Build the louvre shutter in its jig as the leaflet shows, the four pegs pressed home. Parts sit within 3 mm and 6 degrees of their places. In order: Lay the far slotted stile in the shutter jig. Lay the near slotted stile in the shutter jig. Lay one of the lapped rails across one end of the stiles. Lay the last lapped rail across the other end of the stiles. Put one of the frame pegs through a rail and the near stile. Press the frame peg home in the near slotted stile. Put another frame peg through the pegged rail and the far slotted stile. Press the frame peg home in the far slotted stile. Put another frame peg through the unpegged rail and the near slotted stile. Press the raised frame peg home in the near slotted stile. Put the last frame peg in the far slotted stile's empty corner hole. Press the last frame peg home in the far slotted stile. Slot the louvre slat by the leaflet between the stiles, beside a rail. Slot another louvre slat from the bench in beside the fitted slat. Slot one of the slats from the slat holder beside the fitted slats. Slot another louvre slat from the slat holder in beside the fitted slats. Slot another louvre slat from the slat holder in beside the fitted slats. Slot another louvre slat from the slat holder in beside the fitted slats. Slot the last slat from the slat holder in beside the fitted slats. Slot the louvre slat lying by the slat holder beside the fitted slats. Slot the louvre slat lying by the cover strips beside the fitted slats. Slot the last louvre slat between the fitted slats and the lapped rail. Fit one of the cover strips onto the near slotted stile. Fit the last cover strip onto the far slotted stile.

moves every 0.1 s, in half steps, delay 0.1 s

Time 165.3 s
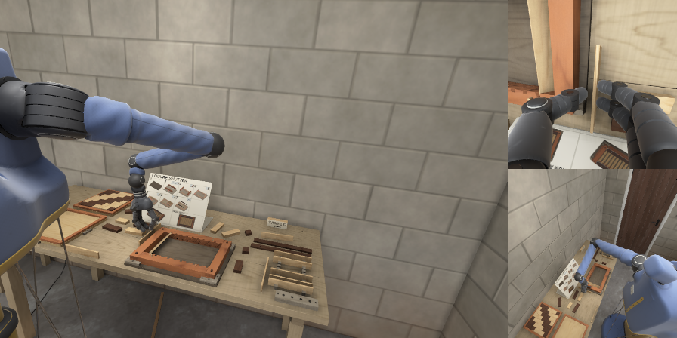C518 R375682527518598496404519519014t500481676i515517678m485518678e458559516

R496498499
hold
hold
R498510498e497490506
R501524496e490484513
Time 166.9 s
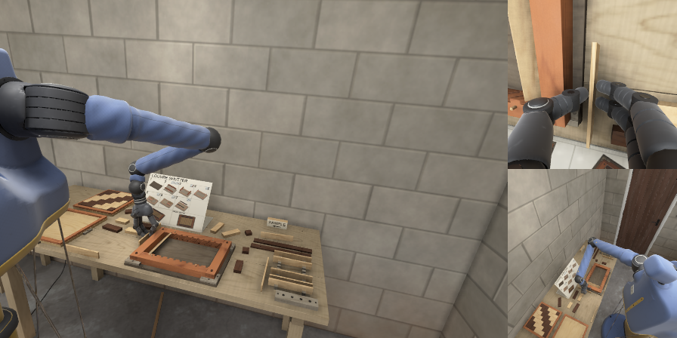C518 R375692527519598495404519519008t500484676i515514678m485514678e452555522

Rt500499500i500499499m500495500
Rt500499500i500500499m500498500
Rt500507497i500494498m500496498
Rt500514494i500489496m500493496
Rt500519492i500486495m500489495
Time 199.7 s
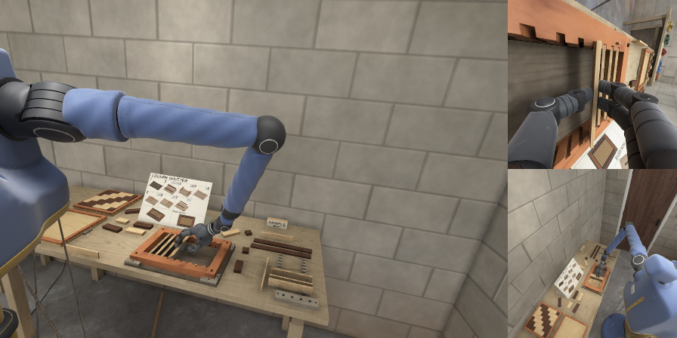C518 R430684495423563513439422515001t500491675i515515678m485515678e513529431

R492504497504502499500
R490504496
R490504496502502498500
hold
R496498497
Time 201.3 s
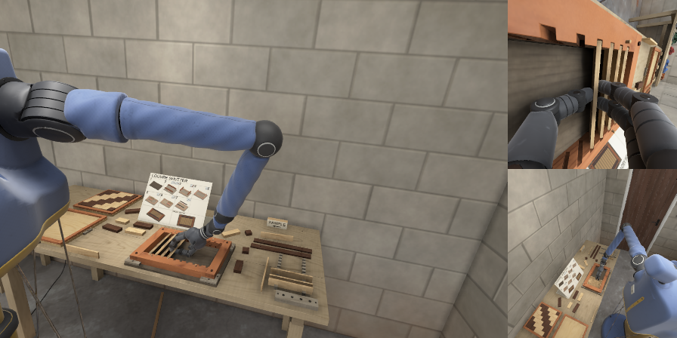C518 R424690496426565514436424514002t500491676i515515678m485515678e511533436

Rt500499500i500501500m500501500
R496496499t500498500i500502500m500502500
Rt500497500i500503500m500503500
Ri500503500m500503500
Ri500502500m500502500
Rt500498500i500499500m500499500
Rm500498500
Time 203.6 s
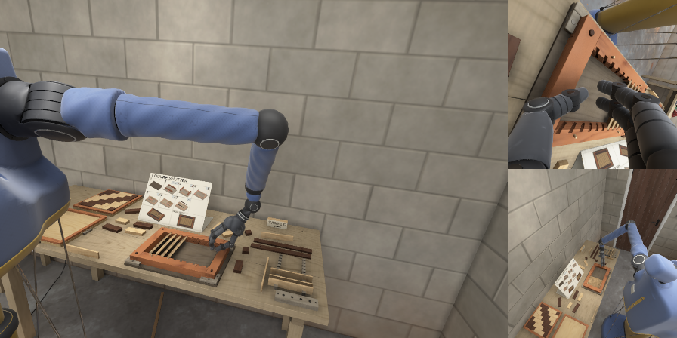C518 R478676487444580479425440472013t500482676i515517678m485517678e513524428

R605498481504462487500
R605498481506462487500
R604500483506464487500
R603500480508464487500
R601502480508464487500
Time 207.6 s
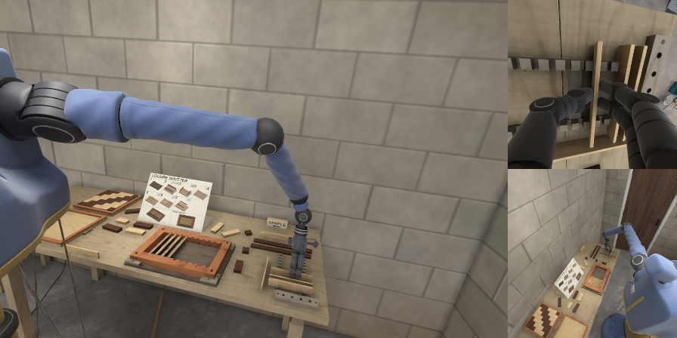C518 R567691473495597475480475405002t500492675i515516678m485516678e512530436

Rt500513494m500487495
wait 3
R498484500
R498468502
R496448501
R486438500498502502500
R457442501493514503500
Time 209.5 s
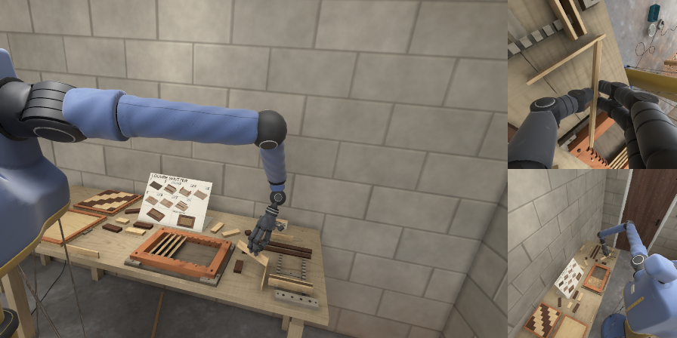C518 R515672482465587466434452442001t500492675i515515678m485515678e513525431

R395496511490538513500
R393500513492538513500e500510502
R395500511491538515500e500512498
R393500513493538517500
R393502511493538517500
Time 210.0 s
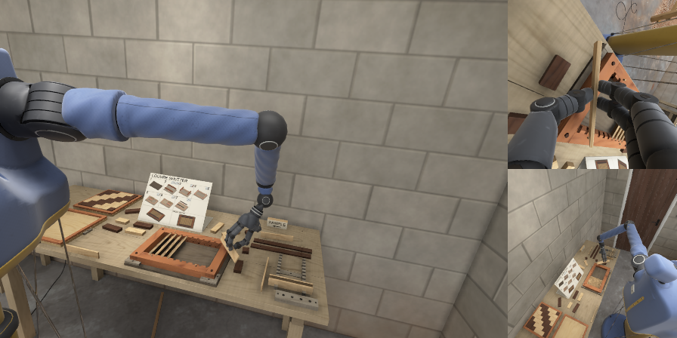C518 R487672486446580473426440470001t500492675i515515678m485515678e513525429

R393504509495538515500
R395504511495538515500
R395508509497540516500
R395510509499540516500
R395516507499540516500
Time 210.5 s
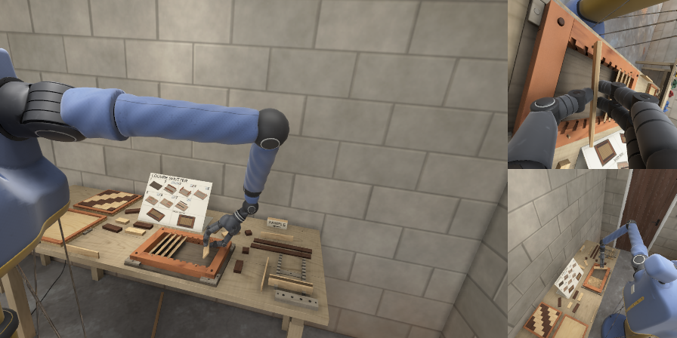C518 R460674490430571491429430498001t500492675i515515678m485515678e514523424

R401520508501538516500
R418520507502532514500
R440516504502524511500e499516504
R467510501
R488502498502506502500
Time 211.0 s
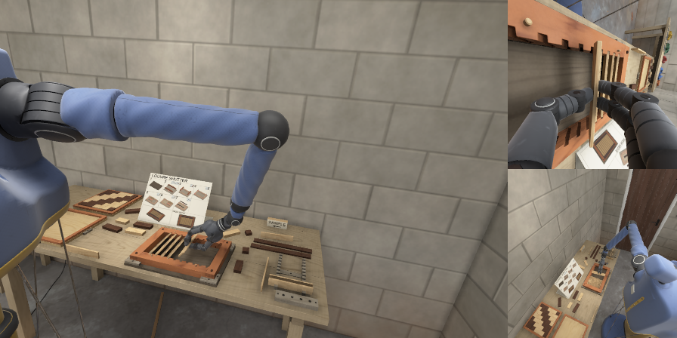C518 R441679492423564507437423514001t500492675i515515678m485515678e514525424

hold
R499498496502502500500
hold
hold
hold
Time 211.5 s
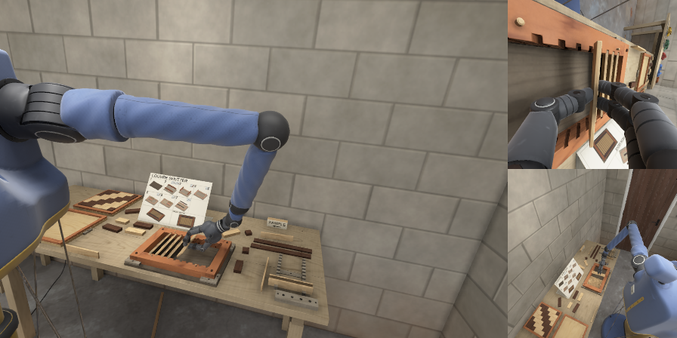C518 R441679492423564509438423514001t500492675i515515678m485515678e514525423

R496500499
R494502499
R492504499502502502500
R490506498
R492506499500502502500
R494506499498502502500
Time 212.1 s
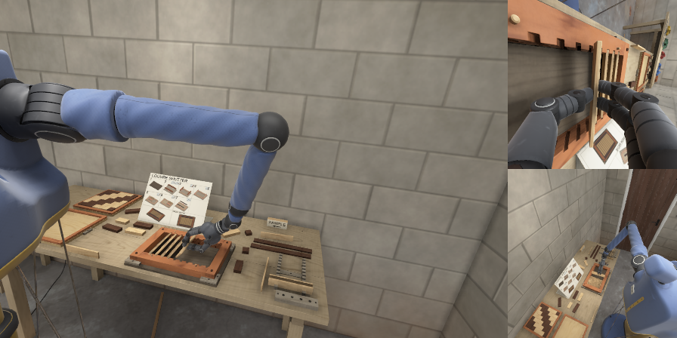C518 R440680492423563510439422514001t500492675i515515678m485515678e513526425

R496504499498504500500
R494504499496504499500
R496504499
R496502501
R496500501
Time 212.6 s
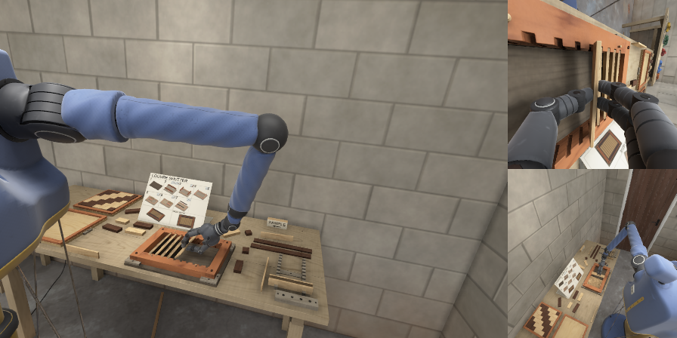C518 R439682493423563510440422518001t500491675i515515678m485516678e513527427

R496500501
R498500502502500500500
R498500500504500499500
R496500497504500499500
R497502495504500499500
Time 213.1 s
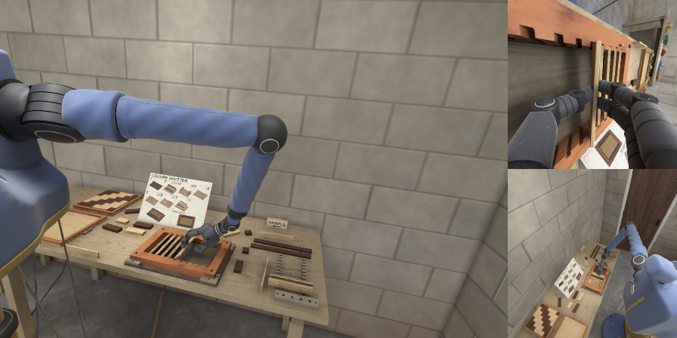C518 R438683494423563511439422516001t500491675i515515678m485515678e513527427

R499504496506500499500
R499504496506500499500
R494502497504502499500
R492502497
R490504496502502498500
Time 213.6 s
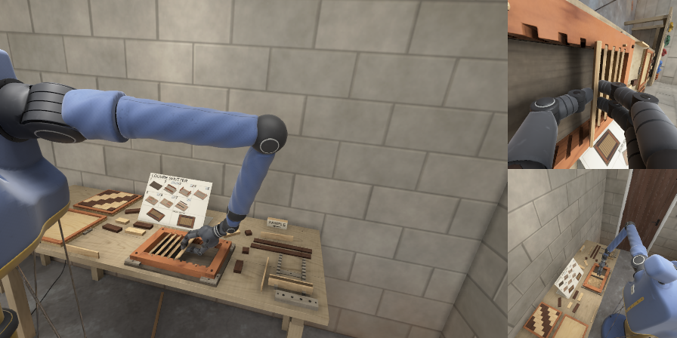C518 R438685493423563514439422514001t500491675i515515678m485515678e513528428

R492504499504502499500
R494502499502502500500
R496498497
hold
hold
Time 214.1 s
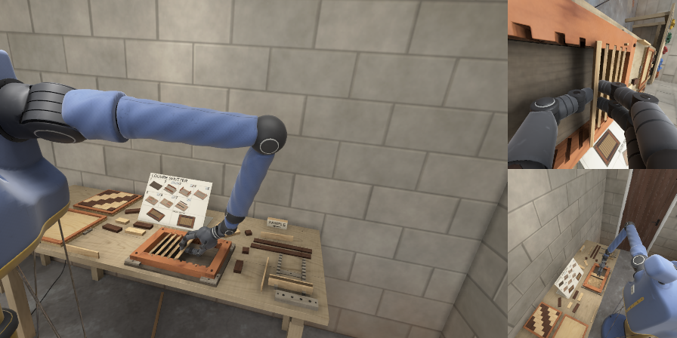C518 R437686493424563516439422513001t500491675i515515678m485515678e513528428

R492504499500500498500e497502520
R486510502501500496500
R481514503501500496500
R482514501499500496500
R484510499499500496500
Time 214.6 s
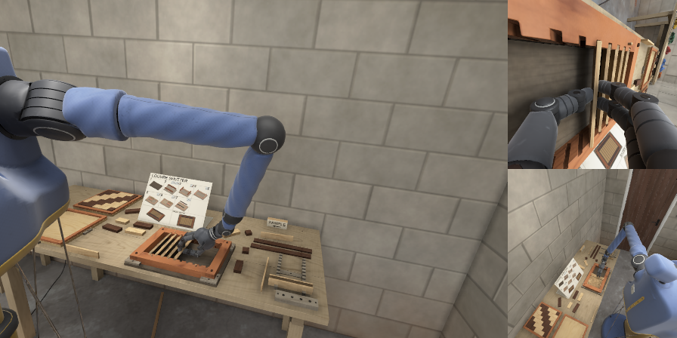C518 R433689494425564515437423514001t500491675i515515678m485515678e512529432

R486508500501500496500
R490504498
Rt500509496i500490496m500490496
Rt500503499i500497499m500497499
R496496499t500499500i500501500m500501500
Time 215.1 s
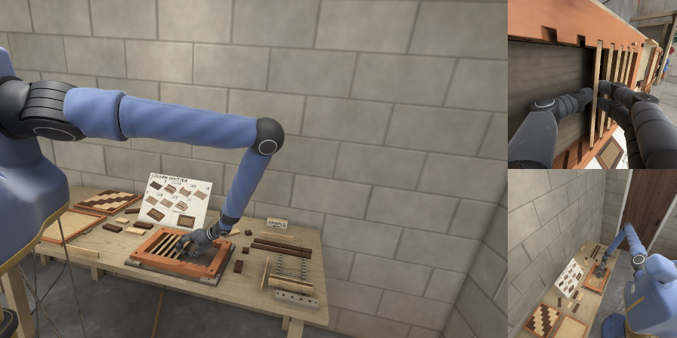C518 R432690494426565515436424514002t500491675i515515678m485516678e512530434

Rt500498500i500502500m500502500
Rt500497500i500503500m500503500
hold
Ri500501500
Ri500499500m500498500
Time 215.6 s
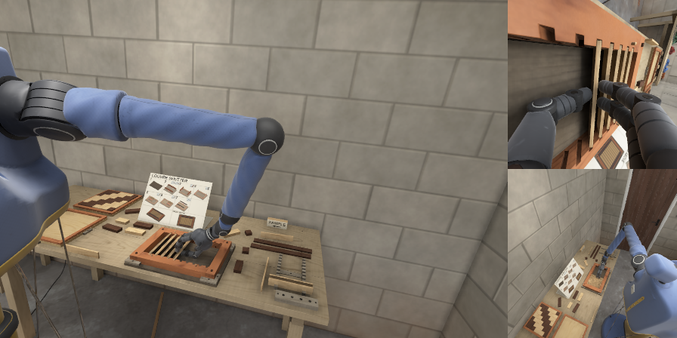C518 R431690494426566515436424514009t500487675i515519678m485519678e512530434

hold
R501494496
R513480494
R523464494i500499500
R521450493498500502500
R517444493498498502500t500497500
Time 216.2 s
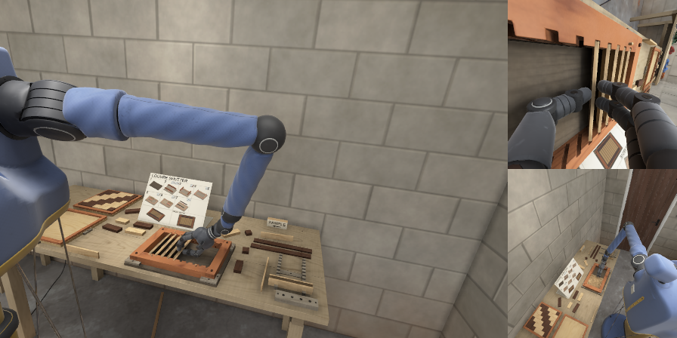C518 R435685494426566515436425514007t500487675i515517678m485517678e513526428

R542456489499486496500t500495501
R572472483498472489500
R590482480498466488500t500497501
R595486479498464488500
R597490477500462486500
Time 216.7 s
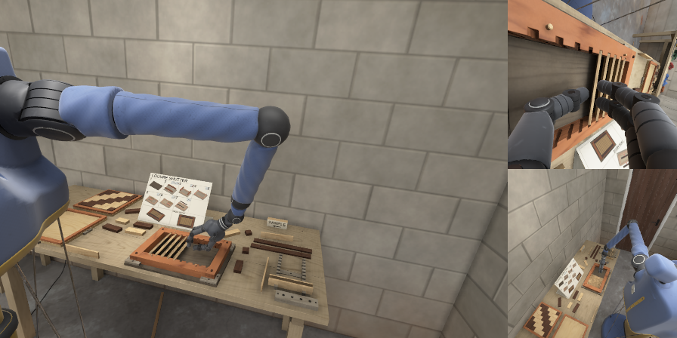C518 R451677490429571501429429502012t500483676i515517678m485517678e514520422

R597490477500462486500t500499500
R595492475500464486500
R593494475500464486500
R593494475502462486500
R595496475502462486500
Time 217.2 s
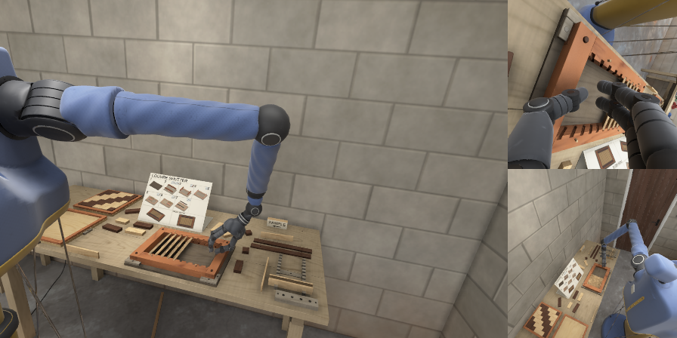C518 R477676483441579482425438477013t500482676i515517678m485517678e513520426

R597498475504464487500
R595498475504464487500
R594498473506464487500e497518516
R593498475506464487500e500520512
R595500475508464487500
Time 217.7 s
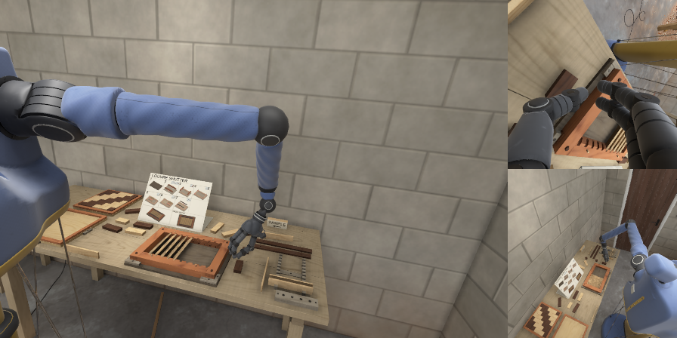C518 R503676477457585471430448451013t500482676i515517678m485517678e513522427

R596502473508462487500
R596502473510464487500
R596504473510464489500
R596504473510464489500
R596506473512464490500
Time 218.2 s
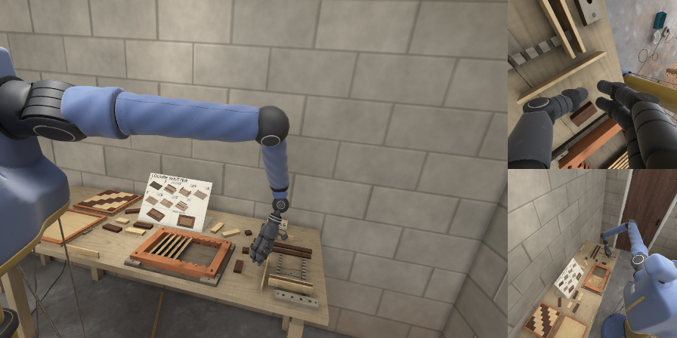C518 R529677470475591467446459426013t500482676i515517678m485517678e513521426

R596506471514464490500
R596508471513464492500
R594510473513466492500
R591512474513468492500
R572514479511474494500
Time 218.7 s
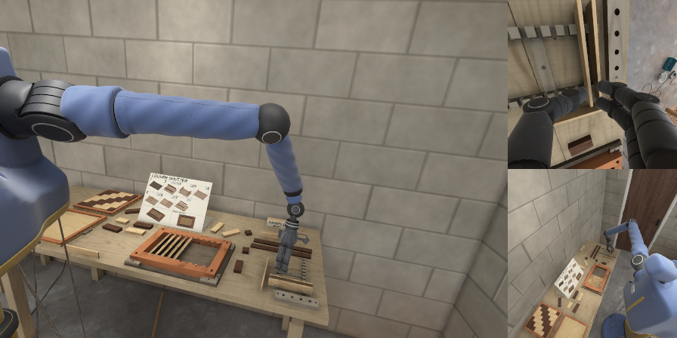C518 R555680464490596472470471409013t500482676i515517678m485517678e513519425

R549514484507480495500
R521508493
R507500497502496498500
hold
hold
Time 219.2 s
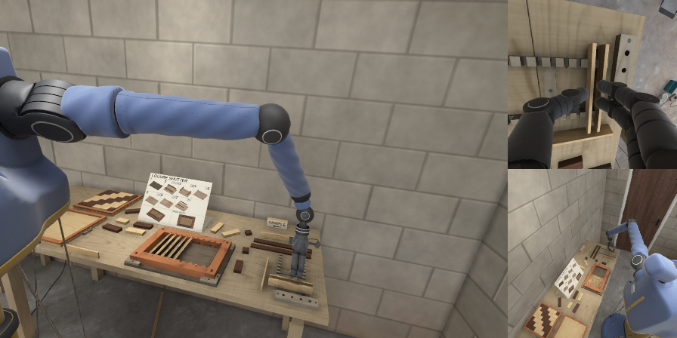C518 R565682461494597476480475405013t500482676i515517678m485517678e513519425

hold
R498512500
R498524500500500498500
R498524502
R498514502
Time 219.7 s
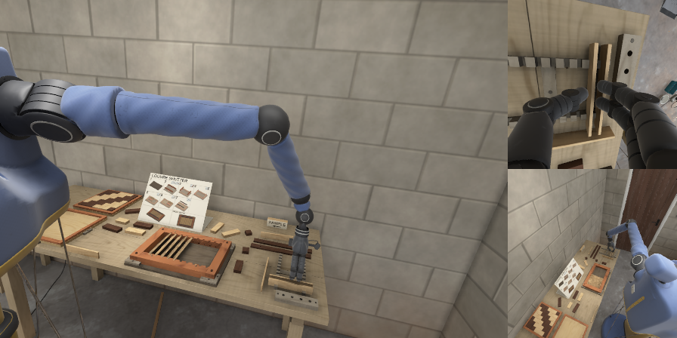C518 R564686462495597476480475405013t500482676i515517678m485517678e513521427

R498510502
R498508500
R498508498
R498508498
R498506500
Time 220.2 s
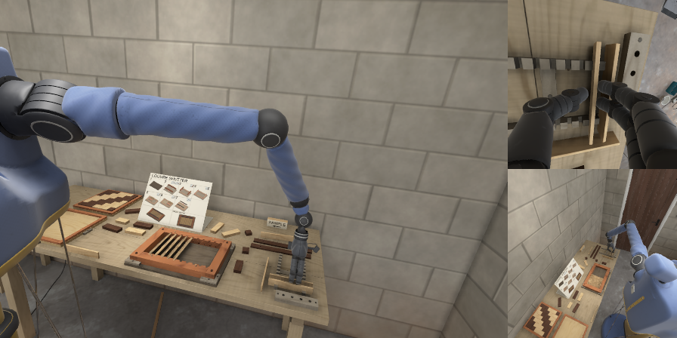C518 R565690462495597476480475405013t500482676i515517678m485517678e513524429

hold
hold
Rt500504500m500501500
Rt500505500m500501500
Rm500500501
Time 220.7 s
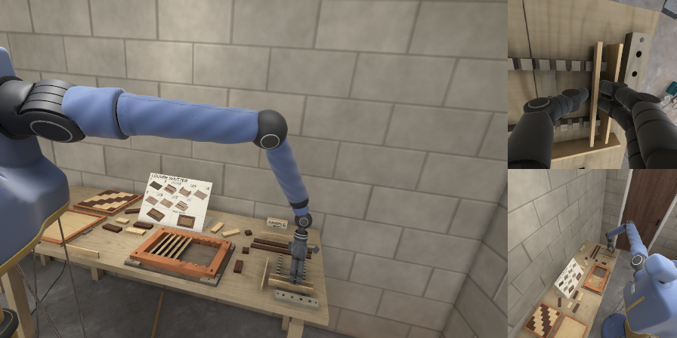C518 R565690462495597475480475405011t500484677i515518678m485518678e513524430

Rt500505500m500501500
Rt500505500
Rt500505500
Rt500501499i500498499m500498499
Rt500505497i500494498m500494498
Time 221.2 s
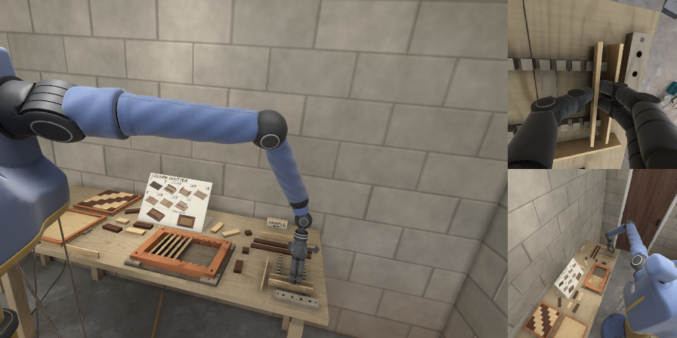C518 R565690462495597475480475405002t500492675i515516678m485516677e513524430

Rt500510494i500489496m500489497
Rt500514493i500486495m500486496
hold
hold
Rm500488495
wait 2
R498484500
R498466502
R496440501
R486428500500502500500e502480474
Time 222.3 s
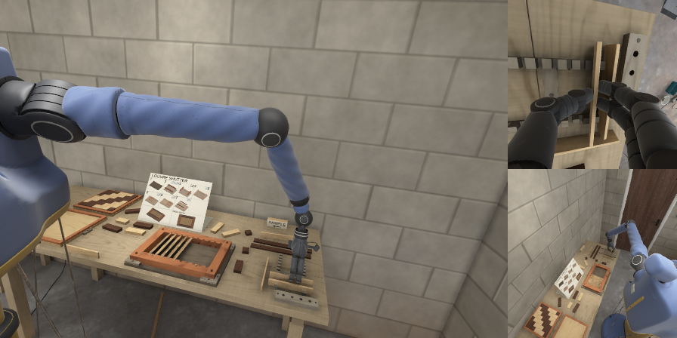C518 R565684463496597476480475405002t500492675i515516677m485516677e513520426

R456442507493516503500e502500488
R426468516487528504500e500518514
R411484524485536506500
R405490523485538506500
R405492523485538508500
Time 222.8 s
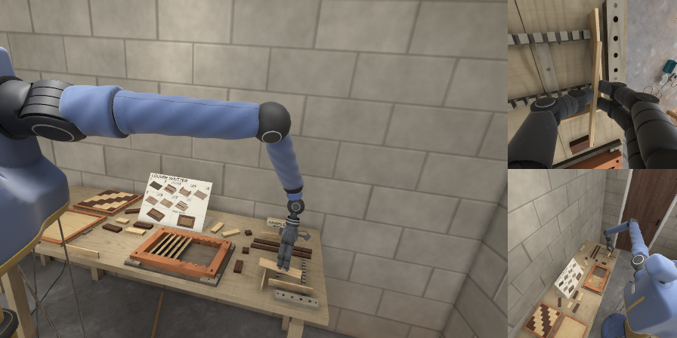C518 R547676467487594470459467415002t500492675i515516677m485516677e513519424

R403494523484536510500
R401494522486536510500
R401494522486538510500
R405494521488538510500
R405496523488536512500
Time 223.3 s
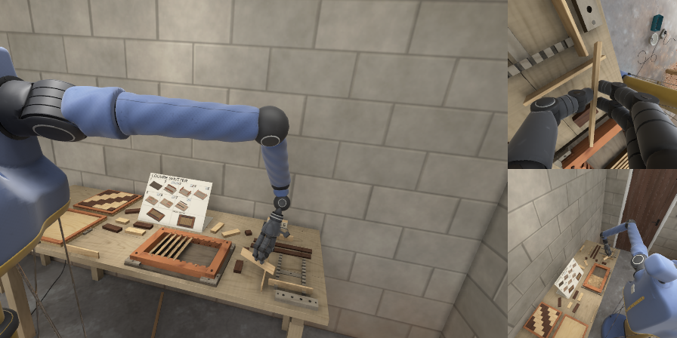C518 R522674473469589466437454437002t500492675i515516677m485516677e513522428

R403498521488536512500
R403500523490538514500
R405500521491538515500
R404500519491538515500
R404500519493538515500
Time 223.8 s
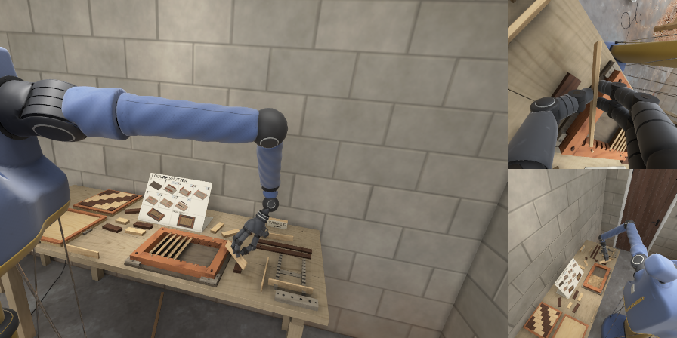C518 R496675480450581471426442465002t500492675i515516677m485516677e513523430

R404502519495538515500
R406504519495538515500
R404504519495538515500e504506488
R404506519497538516500
R404506519499538516500
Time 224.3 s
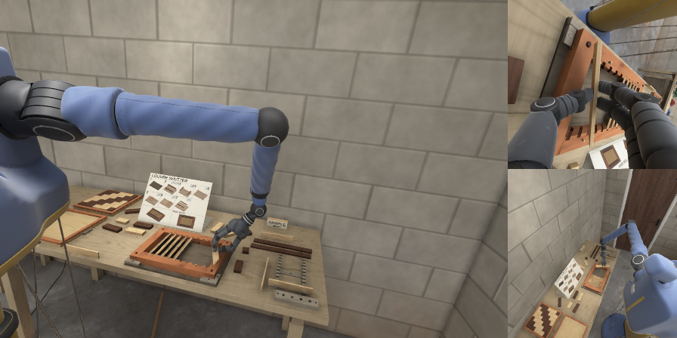C518 R471676486433573486427432493002t500492675i515516677m485516677e513522426

R406508517501538516500
R408508517501538516500
R423506514502532512500
R444506509503524509500
R469502503503514507500
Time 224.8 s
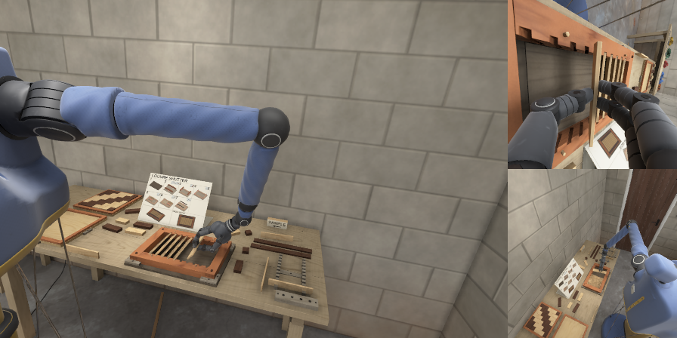C518 R450678491424565506436424513002t500492675i515516677m485516677e514522424

hold
hold
R498498498502502500500
hold
hold
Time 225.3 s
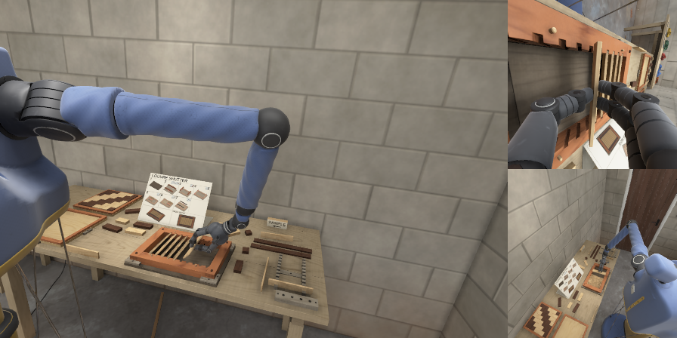C518 R449679491423563509438423514002t500492675i515516677m485516677e514522423

hold
R494500497
R492504499502502500500
R490506498502502502500t500512494m500487495
R492506499502502502500
R494506499500504500500
